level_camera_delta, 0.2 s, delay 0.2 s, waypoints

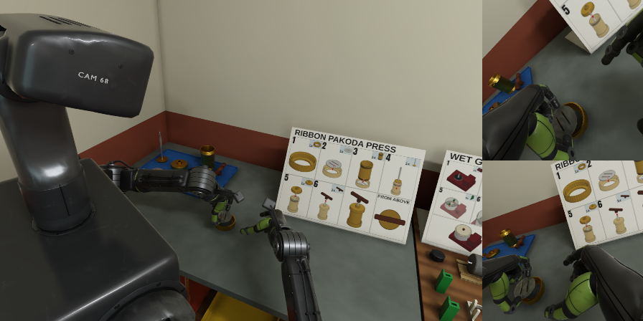R 71 595 667, -64 57 51, 62 0 78, 54, tips 15 0 125, 15 94 125, 6 44 74, -10 40 66, -21 39 59. L -24 637 732, 0 100 0, -41 0 -91, 32, tips 16 -15 109, 16 -79 109, 6 -45 66, -10 -41 58, -21 -41 53. Base. Camera 669, 3 50 87, 100 -5 0

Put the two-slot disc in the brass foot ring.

R499500499499500500501t500499500i500500500m500500500r500500500l501500499 L505505503500500500484t500497499i500504499m500500500r500500500l501500500 B500500500
